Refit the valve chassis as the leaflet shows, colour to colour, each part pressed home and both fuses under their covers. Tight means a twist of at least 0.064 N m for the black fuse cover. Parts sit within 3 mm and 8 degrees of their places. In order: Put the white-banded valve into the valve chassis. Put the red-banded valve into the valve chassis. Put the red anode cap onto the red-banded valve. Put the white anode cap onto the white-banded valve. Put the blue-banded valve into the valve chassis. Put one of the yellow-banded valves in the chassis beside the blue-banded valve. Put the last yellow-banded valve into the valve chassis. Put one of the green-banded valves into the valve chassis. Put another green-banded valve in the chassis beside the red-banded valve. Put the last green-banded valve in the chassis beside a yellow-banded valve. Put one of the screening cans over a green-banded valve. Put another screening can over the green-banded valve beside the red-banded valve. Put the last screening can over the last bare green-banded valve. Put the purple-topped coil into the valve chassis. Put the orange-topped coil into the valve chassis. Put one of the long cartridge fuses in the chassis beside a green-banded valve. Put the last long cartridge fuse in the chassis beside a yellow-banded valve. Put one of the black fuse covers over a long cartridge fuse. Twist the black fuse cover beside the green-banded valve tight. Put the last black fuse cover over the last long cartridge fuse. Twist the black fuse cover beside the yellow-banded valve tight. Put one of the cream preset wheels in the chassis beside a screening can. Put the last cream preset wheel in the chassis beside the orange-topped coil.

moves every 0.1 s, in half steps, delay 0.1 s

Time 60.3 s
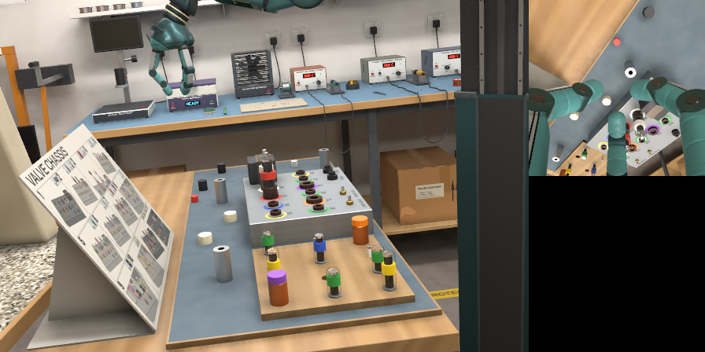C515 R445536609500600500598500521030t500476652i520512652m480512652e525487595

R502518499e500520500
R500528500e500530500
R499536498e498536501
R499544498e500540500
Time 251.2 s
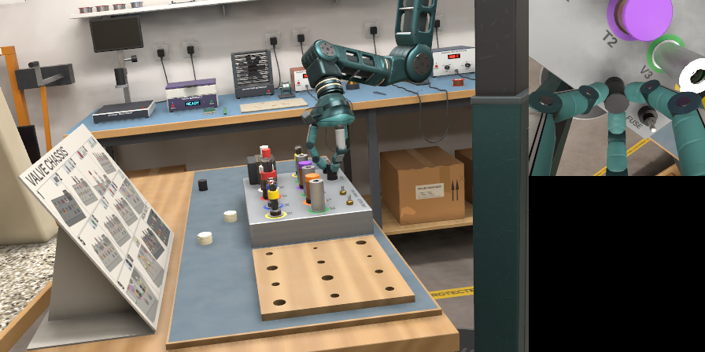C515 R529584589492600502476496597019t500482653i515509653m485509653e587538635

R501498502491604505500t500507497i492495496m509495496
R501498502491604505500t500501500i499499500m501499500
R502498499491588505500t500499500i501501500m499501500
R502498499495548504500t500498500i502501500m498501500
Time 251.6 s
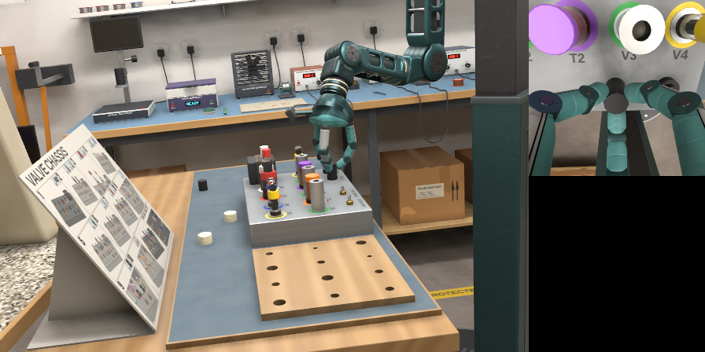C515 R529585589493600503551502586019t500482653i515509652m485509653e597538639

Rt500498499
Rt500498500i502501500m498501500
Rt500497500i503502500m497502500
hold
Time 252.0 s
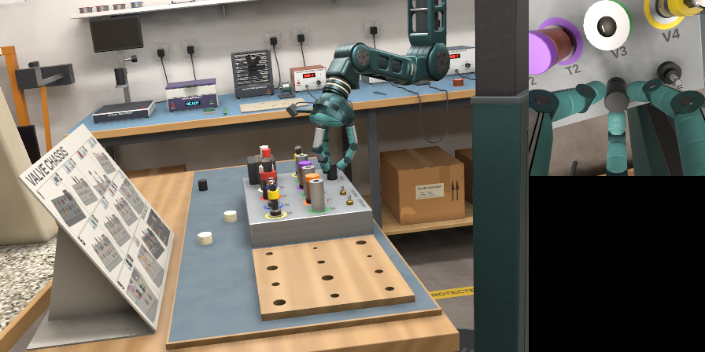C515 R530584589492600502568504573024t500479653i517510653m483510653e598538640

hold
R500500503504458499500m498501500
R500500503507414497500
R497500500507398497500
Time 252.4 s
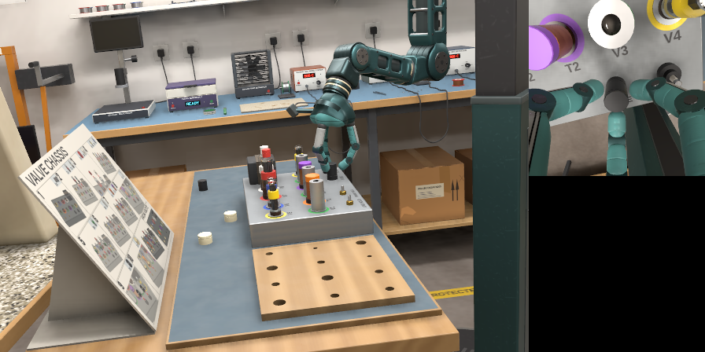C515 R530584589492600503559503581029t500477653i520511653m480511653e598538640

R499500498509396498500i501500500
R499500498509396498500
R497500500507396497500t500504500i497498500m503498500
R498500501507398497500t500506500i495497500m505497500
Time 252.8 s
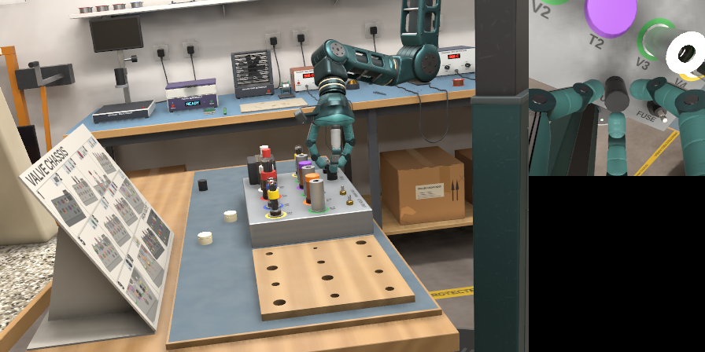C515 R530584589491600503494497600031t500477653i520512653m479512653e589538636

R500498500507412497500t500506500
R500498500502484499500t500506500i495497500m505497500
R500500500497562500500t500501499i499499499m505497499
R501500502493596501500t500505497i495497497m505497497
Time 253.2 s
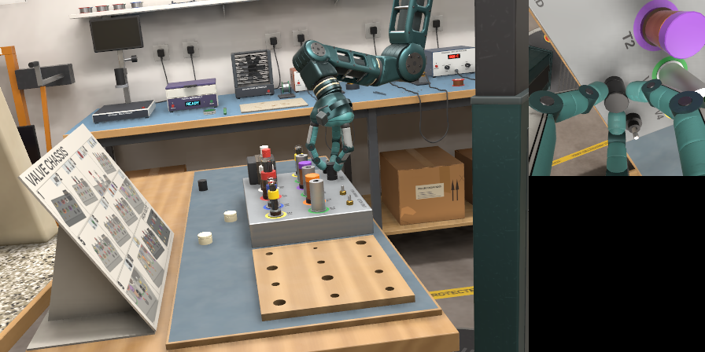C515 R529584589491600502439493579021t500482653i516509653m483510653e582537632

R501500502491604502500t500511495i487492493m513493493
R500500500491604505500t500517492i480488488m519489488
R500498500491604505500t500514494i484491491m515492492
R500498500491602505500t500504498i495497498m505497498
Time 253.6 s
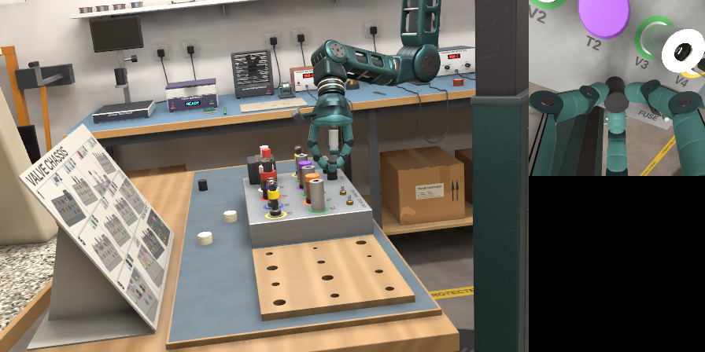C515 R530585589493600503509498600017t500483653i515509652m485508652e592538637

R500498500493590503500t500499500i502501501m499501501
R500496500497518503500t500498500m498501501
R500498500506440501500t500498500i503502500m498501500
R498500501509404498500t500498499m498501499
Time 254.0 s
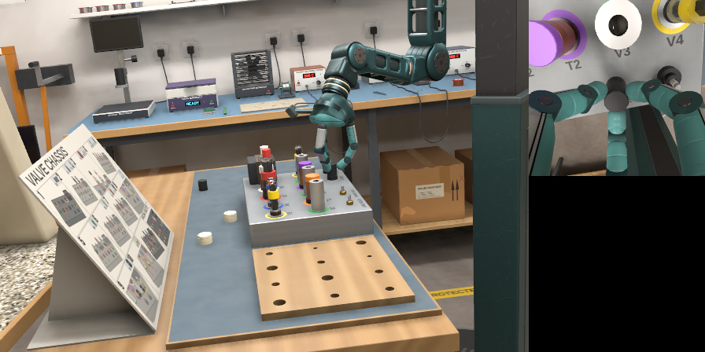C515 R530584589492600502560503580021t500481653i516509653m484509653e597538640

R499502498507396497500t500496499i504502499m496502499
R499500498507396497500m496502500
R500498500509396498500t500504500i497498500m502499501
R500500500509396498500t500505500
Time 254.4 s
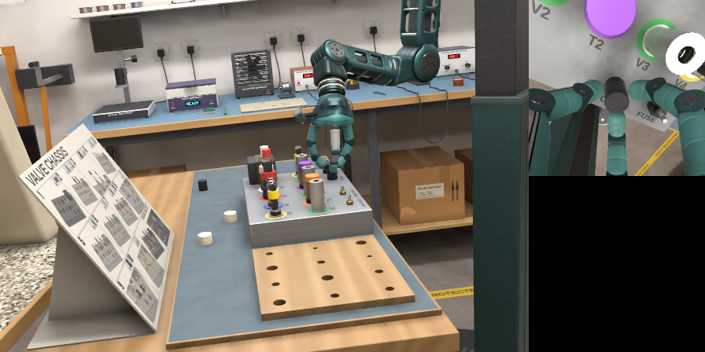C515 R530584589492600502485496599029t500476652i520511652m481511652e589538636

R500500500507410497500t500505500m504497500
R500500500502484496500t500505500i495497500m505497500
R500500500494562499500t500501500i500500499m505497500
R501500502491596502500t500504498i495497497m506496497
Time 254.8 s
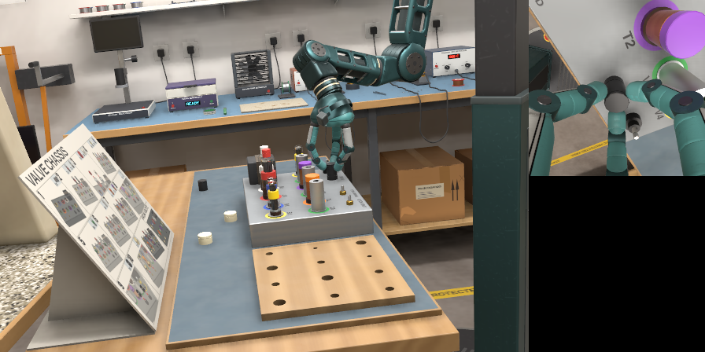C515 R529584589492600502438493579021t500481653i516509653m484509653e581536632

R501498502491604502500t500509495i487493493m514492491
R500498500493604503500t500516492i480489489m520489487
R499498498491604505500t500517492i480488488m519489488
R496498498491604505500t500517492m516490490
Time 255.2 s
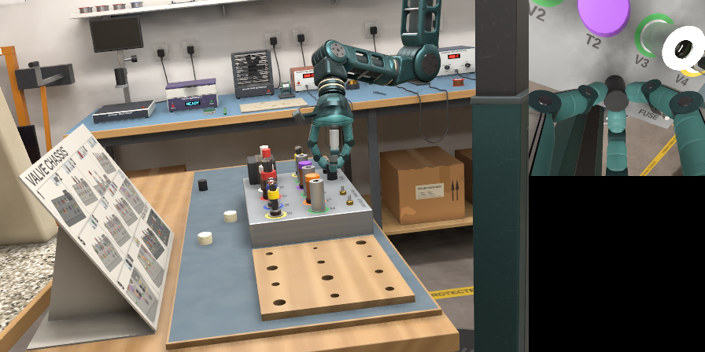C515 R530585589493600503509498600018t500481652i516509652m487507651e592538637

R499498498491596505500m518490489
R497496497494560505500t500516492
R494494499498522504500m517490490
hold
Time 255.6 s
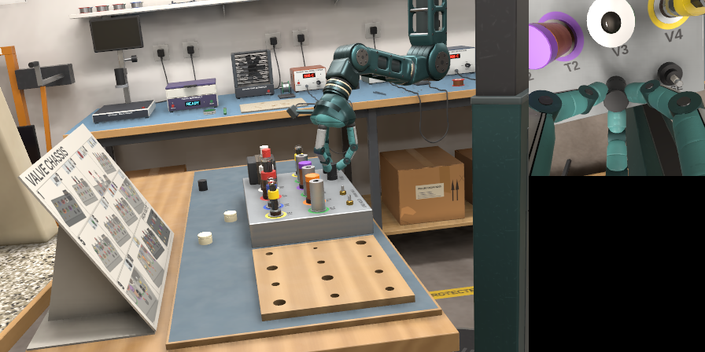C515 R530585589492600502567504575017t500482652i515509652m487507651e598538640

hold
R498500501500500500500 B500500500
hold
hold
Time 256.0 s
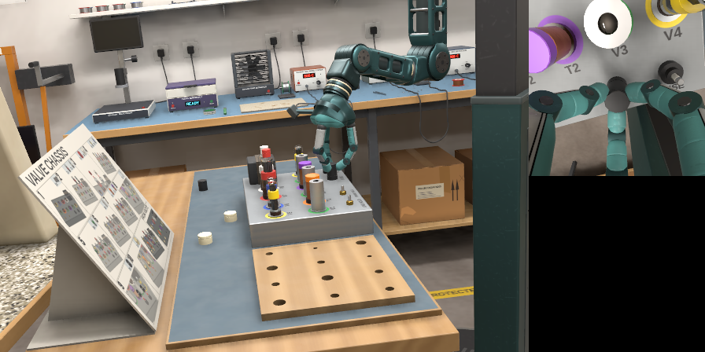C515 R530585589492600502568504573017t500483652i515509652m487507651e598538640

Ri480487488
R500500500500500500500i480487488
Ri480487488
Ri480487488
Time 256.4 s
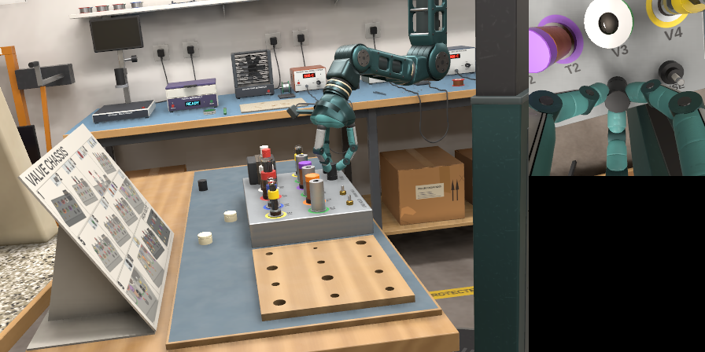C515 R530585589492600502568504574017t500483652i516509652m487507651e598538640

Ri480487488m516491490
Ri481487488
Rt500507497i491494495m508496496
Rt500499500i499500500m500500501
Ri501500500m499500500
Rt500498500i501501500m499501500
Rt500498499i501501499m499501499
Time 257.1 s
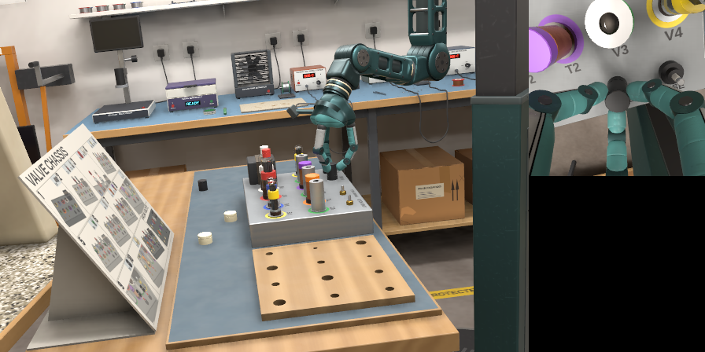C515 R530585589492600502568504574021t500481652i517510653m485508652e598538640

Rt500497500i502501500m498501500
Rt500495500i504503500m493504500
hold
R500500500
Ri501500500m498501501
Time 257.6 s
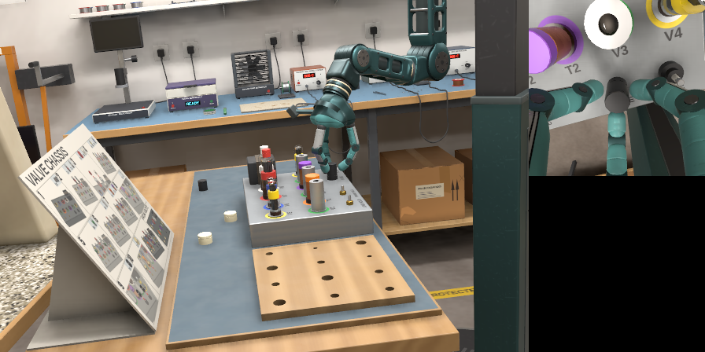C515 R530585589492600502568504574031t500476652i521512653m480511652e598538640

R498486501499500496500t500498501i502501500m498501501
R494464502497502487500t500498500
R485448507496504485500
R474440513498504491500
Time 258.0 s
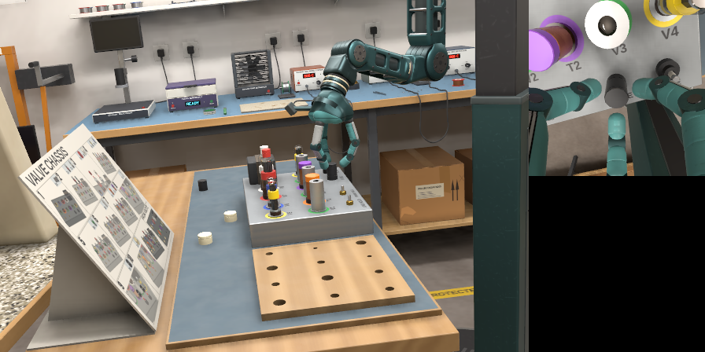C515 R530583589495600501568503573035t500474653i522513653m478513653e596538639

R458442524500504497500
R436454536502506499500
R420468544500508500500
R412478547500510500500
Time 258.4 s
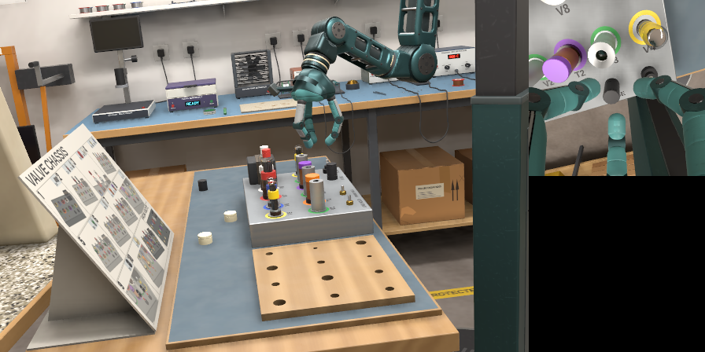C515 R520570594500600500571500570037t500473652i523513653m477513653e587538634

R409488550501510502500
R408494551501510502500
R411498552501510502500
R411498552501510502500
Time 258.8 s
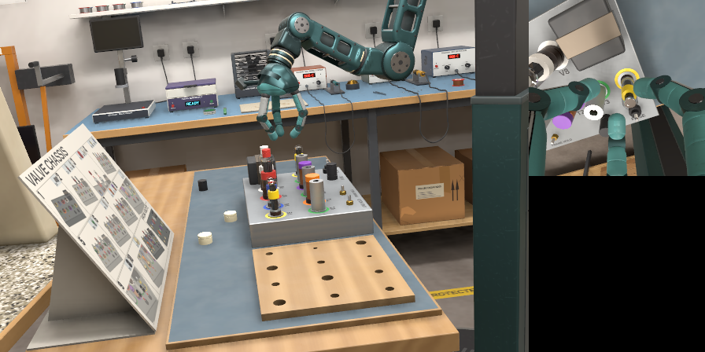C515 R501566605500600500576500565037t500473652i523513653m477513653e573534633

R409498550500510500500
R408500551500510500500
R408500551501510502500
R409500550501510502500
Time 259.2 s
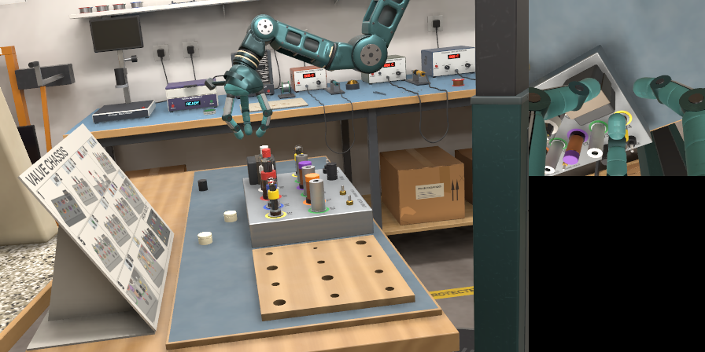C515 R481566616501600500581499559037t500473652i523513653m477513653e557528635

R409500550500508503500
R412500550500508503500
R417502546501508502500
R423502541501506502500
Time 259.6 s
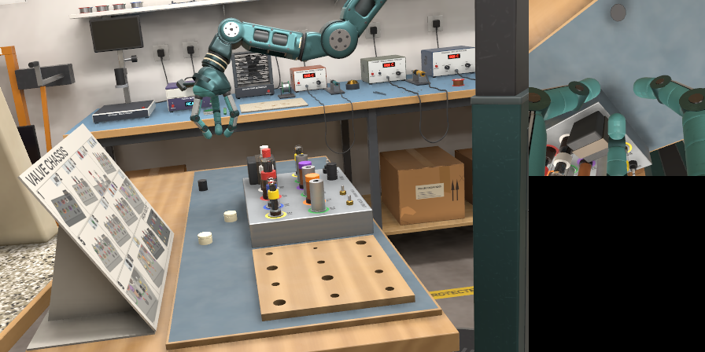C515 R461567627501600500585499553037t500473652i523513653m477513653e540517639

R443506531500504503500
R467510516
R487510506
R496504501
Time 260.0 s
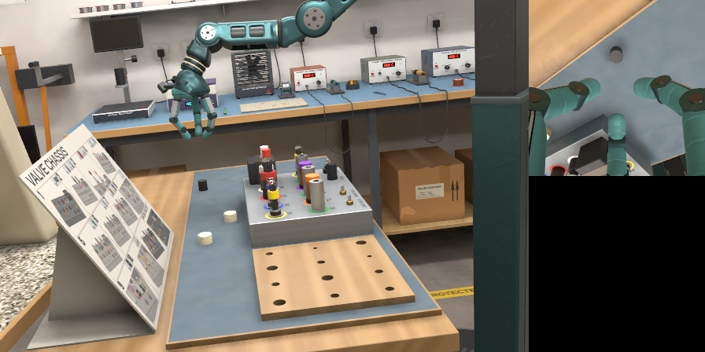C515 R448568634501600500586499551037t500473652i523513653m477513653e529504642

R500500500501502502500
hold
hold
hold
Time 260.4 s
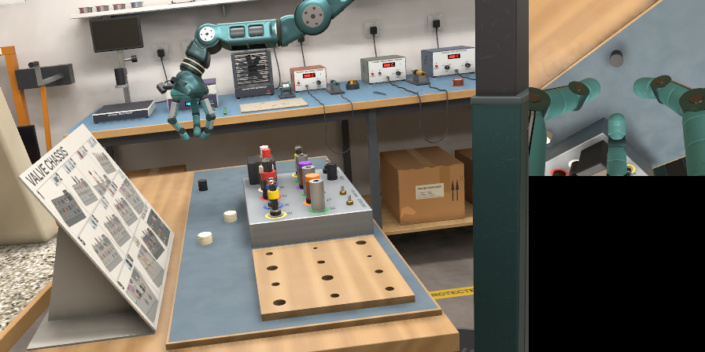C515 R448568635500600500587500550037t500473652i523513653m477513653e528503642

R500504500
R500516500e500516500
R500532500e500534500
R500546500e500542500
